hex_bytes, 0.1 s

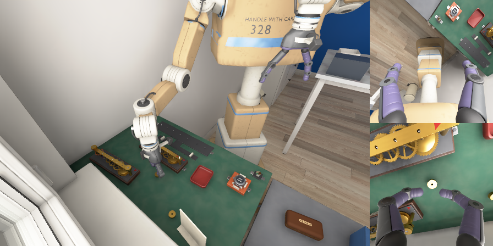R -129 582 405, 1 100 1, 55 1 -84, 30, tips 0 -24 130, 0 23 131. L 326 257 535, 0 100 0, -100 0 -5, 126, tips 0 75 146, 0 -74 147. Base. Camera 1448, -2 64 77, 100 2 0

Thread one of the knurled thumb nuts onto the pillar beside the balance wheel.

80180681A800800800C2B800800800800800800800800800800800800000800800800800800800800800800
